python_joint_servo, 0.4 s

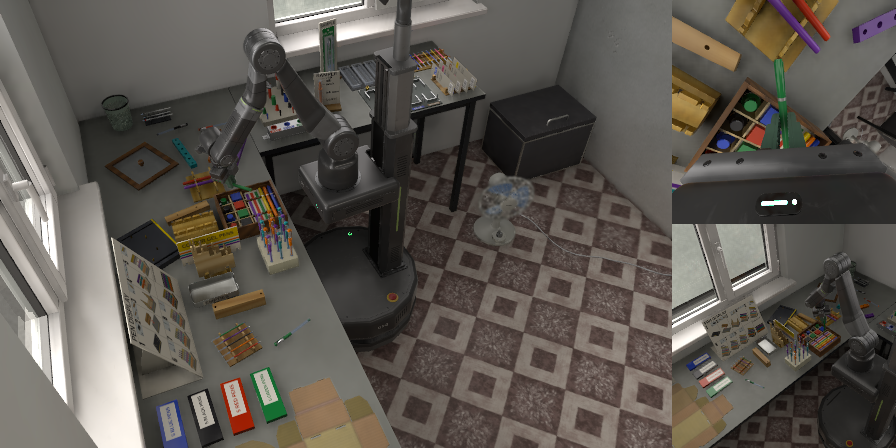R joints 3 37 107 -12 46 55, 421 -116 100, -16 -14 -98, -74 -63 21, 10. Torso joints 415. Base. Camera 735 1463 1514, -28 -63 -72, -90 43 -2
arm.servo_j([0.053, 0.640, 1.866, -0.205, 0.803, 0.966])
arm.gripper.move(0.010)
torso.move(0.415)
base.move(0.000, 0.000, 0.000)

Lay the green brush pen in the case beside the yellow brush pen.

arm.servo_j([-0.024, 0.635, 1.875, -0.131, 0.917, 1.290])
arm.gripper.move(0.008)
